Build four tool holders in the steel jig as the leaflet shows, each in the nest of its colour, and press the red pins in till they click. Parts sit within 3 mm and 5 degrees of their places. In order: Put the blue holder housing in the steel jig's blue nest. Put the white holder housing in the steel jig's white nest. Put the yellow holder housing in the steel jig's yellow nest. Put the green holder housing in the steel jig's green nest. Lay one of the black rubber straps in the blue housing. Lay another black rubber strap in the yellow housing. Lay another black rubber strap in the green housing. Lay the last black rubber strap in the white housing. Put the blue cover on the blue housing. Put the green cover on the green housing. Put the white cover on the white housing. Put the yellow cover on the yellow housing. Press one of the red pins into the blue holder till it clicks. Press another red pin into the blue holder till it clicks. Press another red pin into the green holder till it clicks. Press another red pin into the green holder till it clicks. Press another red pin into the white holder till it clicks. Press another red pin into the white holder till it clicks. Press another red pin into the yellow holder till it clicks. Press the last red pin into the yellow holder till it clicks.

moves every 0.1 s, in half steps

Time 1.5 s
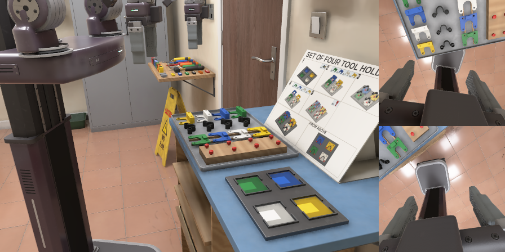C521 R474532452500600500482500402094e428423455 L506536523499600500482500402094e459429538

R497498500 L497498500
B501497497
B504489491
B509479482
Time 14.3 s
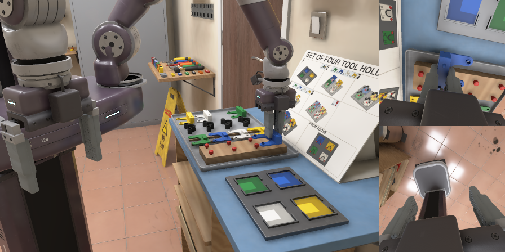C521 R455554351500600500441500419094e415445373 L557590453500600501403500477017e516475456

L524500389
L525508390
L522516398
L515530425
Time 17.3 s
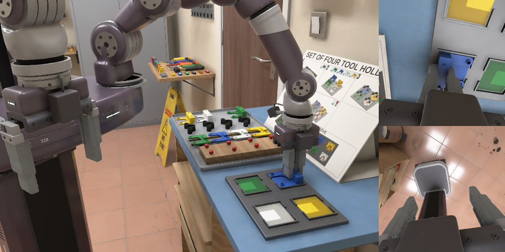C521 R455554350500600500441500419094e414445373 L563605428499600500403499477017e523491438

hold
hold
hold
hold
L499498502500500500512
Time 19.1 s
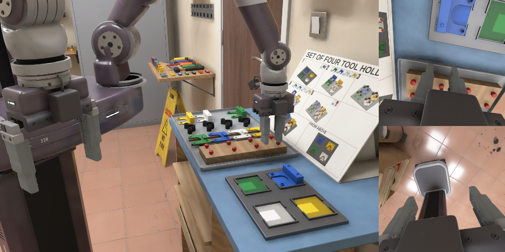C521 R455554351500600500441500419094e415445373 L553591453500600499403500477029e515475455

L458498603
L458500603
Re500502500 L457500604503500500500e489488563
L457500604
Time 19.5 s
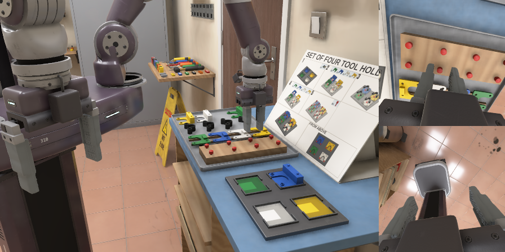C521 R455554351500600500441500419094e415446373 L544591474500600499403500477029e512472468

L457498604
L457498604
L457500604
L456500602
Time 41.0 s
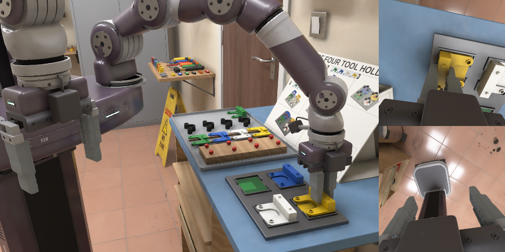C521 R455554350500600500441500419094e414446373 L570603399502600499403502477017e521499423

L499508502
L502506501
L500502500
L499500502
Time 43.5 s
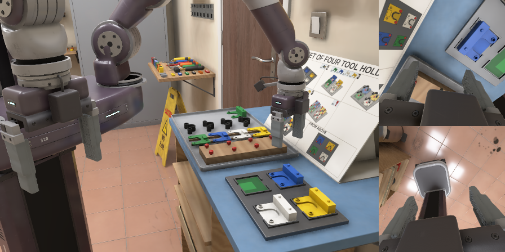C521 R455554351500600500441500419094e414446373 L563591450500600499424499435080e519479453

L484500614502462501500
L484500614503462500500
L484498614503462500500
L484498614502460501500
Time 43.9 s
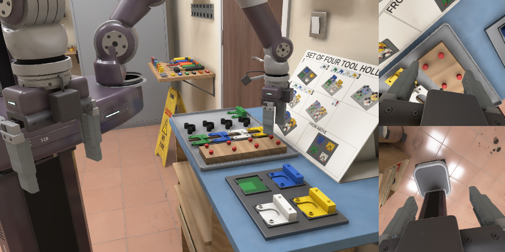C521 R455554351500600500441500419094e414446373 L560591474500600499445500417080e517478467

L482498613502460501500
L484498614503460500500
L484498614503462500500
L482498613502464501500
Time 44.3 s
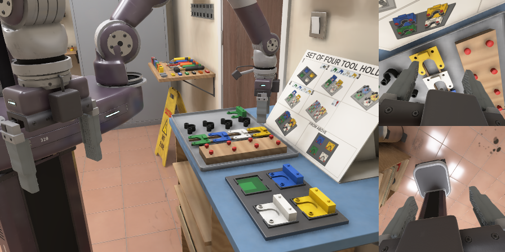C521 R455554351500600500441500419094e414446373 L556591498500600499471499404080e515480481

L484498614500464500500
L482498613501466498500
L484498614503466500500
L482500613502468501500
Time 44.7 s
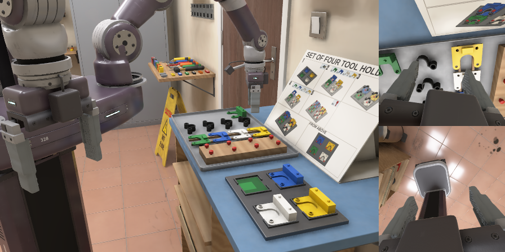C521 R455554351500600500441500419094e414446373 L553591521500600499496499400080e512484494

L484500611502470501500
L484504611503474500500
L485508610503476500500
L486518594503480500500
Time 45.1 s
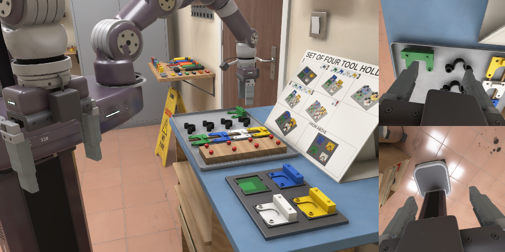C521 R455554351500600500441500419094e414446373 L550592544500600499516499401080e509493507

L488526571503486500500
L492530541501492498500
L495528516501496498500
L499516504
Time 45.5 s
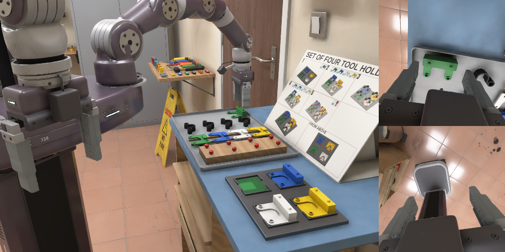C521 R455554351500600500441500419094e414446373 L548597554500600499523499403080e508502513

hold
hold
hold
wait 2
L500498497
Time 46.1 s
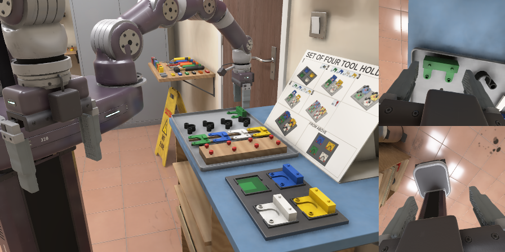C521 R455554351500600500441500419094e414446373 L548598555500600500523500403080e508502513

hold
L498498496
hold
L498498499
hold
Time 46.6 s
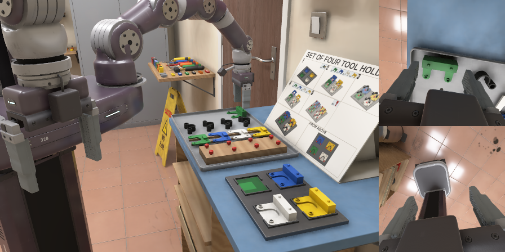C521 R455554351500600500441500419094e414446373 L548599554500600500523500403080e509502512

L497506500500498500500
L496516502502498501500
L496522502
L499522502
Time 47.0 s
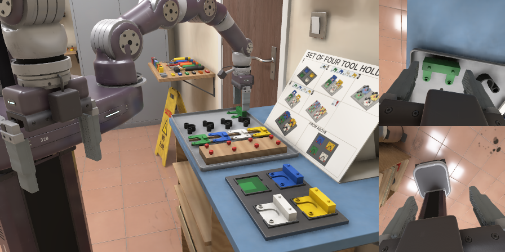C521 R455554351500600500441500419094e414446373 L548602555500600500524500403080e509505513

L498520499
L498516499
L497512498
L498506499
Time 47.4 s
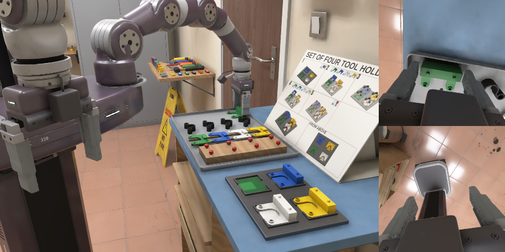C521 R455554351500600500441500419094e414446373 L548606555500600500524500403080e509508513

L498502499
hold
L498498499500500500460
L498498499500500500460
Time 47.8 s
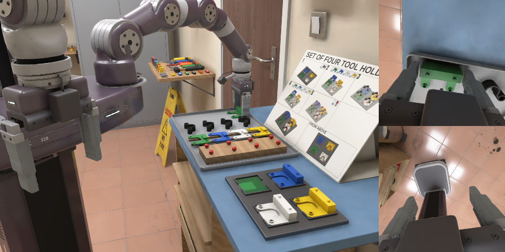C521 R455554351500600500441500419094e414446373 L548606555500600500524500403069e509508513

L498498499500500500460
L498498499500500500490
L498494499500500500490
L498478499500500500490
L498458496
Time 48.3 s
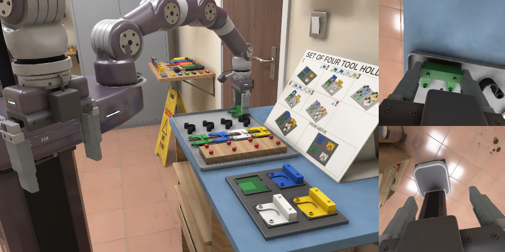C521 R455554351500600500441500419094e414446373 L548604555500600500524500403069e509507513

L497436483
L495426462
L492436433
L491456407
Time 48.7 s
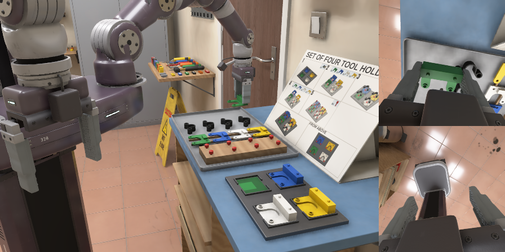C521 R455554351500600500441500419094e414446373 L547591545500600501524501403069e508492508

L491478393
L491490390497500500500
L492496388
Re500502500 L490498387e509460447
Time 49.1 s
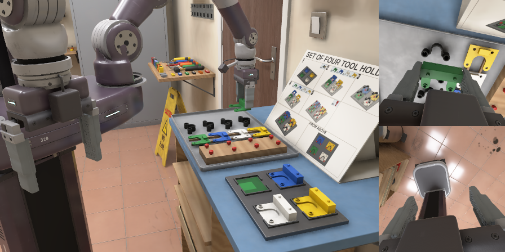C521 R455554351500600500441500419094e414446373 L547589522500600501524501403069e508481496

L489498389
L489498389
L489500389
L489500389
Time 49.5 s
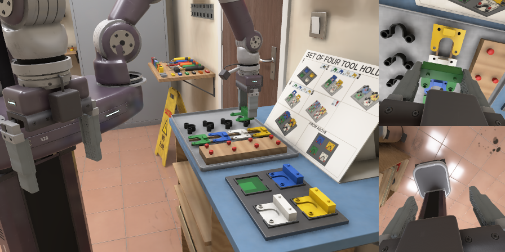C521 R455554351500600500441500419094e414446373 L545589499500600501524501403069e510474484

L491498390
L490498387
L489498389
L489500389
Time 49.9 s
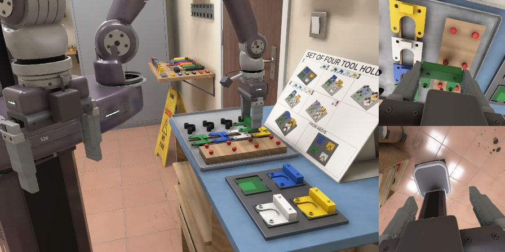C521 R455554351500600500441500419094e414446373 L544589476500600501524501403069e511471470

L490500387
L490498387
L488498387
L489498389
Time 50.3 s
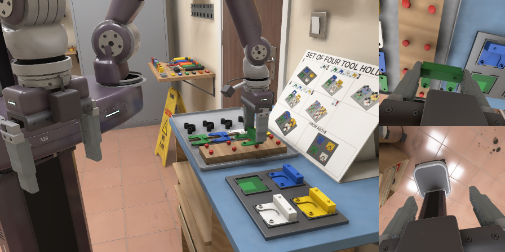C521 R455554350500600500441500419094e414446373 L543589453500600501524501403069e510470455

L489500389
L489504389
L489512393
L490522401
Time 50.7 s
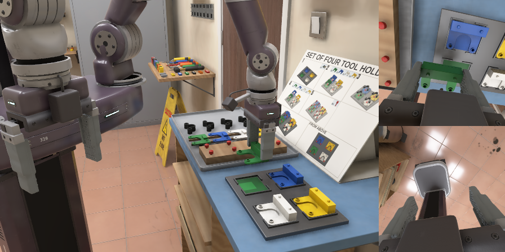C521 R455554350500600500441500419094e414446373 L542591430500600502524502403069e510472441

L493534431
L496544465
L497542488
L497530498
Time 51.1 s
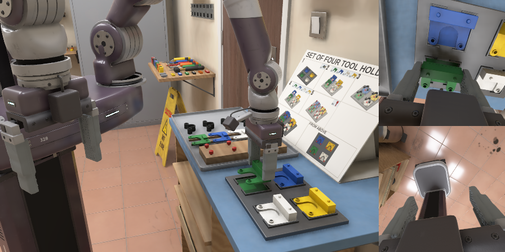C521 R455554350500600500441500419094e414446373 L541599423500600501524501403069e512479434

L498518499
L498508499
hold
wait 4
L498498503
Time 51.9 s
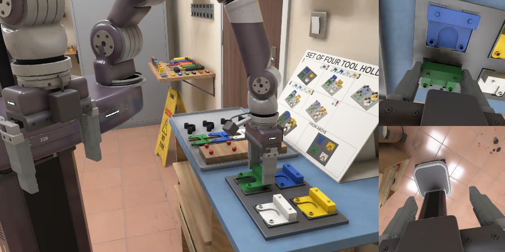C521 R455554350500600500441500419094e414446373 L541601423500600501524501403069e513481433

hold
hold
hold
L497502498496500495500
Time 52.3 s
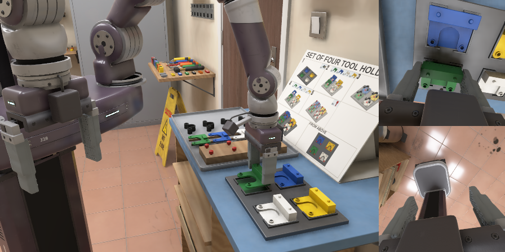C521 R455554350500600500441500419094e414446373 L541601423500600500524500403069e513481433

L496506495493500490500
L497506498494500491500
L497504500
L495502504
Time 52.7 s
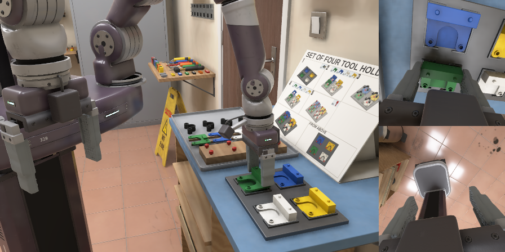C521 R455554350500600500441500419094e414446373 L541603423505600497524496403069e513481434

L492502504
L493504503504500505500
L496506502506500512500
L499508502
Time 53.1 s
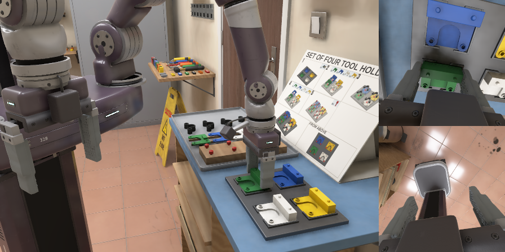C521 R455554350500600500441500419094e414446373 L541604423500600500524500403069e514482433

L502506501
hold
hold
L499500502
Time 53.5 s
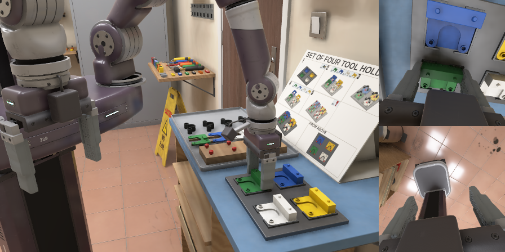C521 R455554350500600500441500419094e414446373 L541605423500600500524500403069e515483433

hold
L499500502500500500512
hold
hold
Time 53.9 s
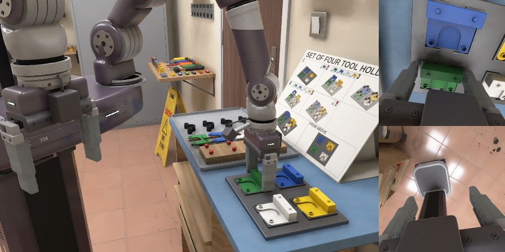C521 R455554350500600500441500419094e414446373 L541605423500600500524500403081e515483433

hold
L498496499
L498478499
L496456505500498500500
L494440528500490500500
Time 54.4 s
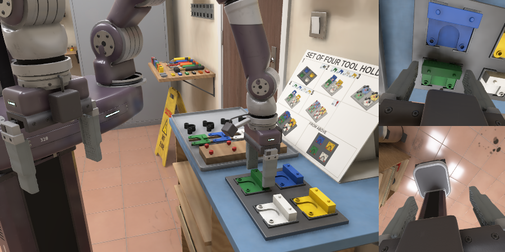C521 R455554350500600500441500419094e414446373 L541601423500600500524500403081e513480434

L492436559500480500500
L489452593500468500500
L488474619502458501460
L487490631502452501460
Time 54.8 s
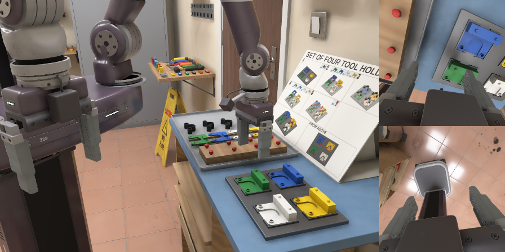C521 R455554350500600500441500419094e414446373 L539591437500600499541499409081e509470446

L485496633502448501460
L484498634502442501486
L485500633503438500500
L483500633503438500500
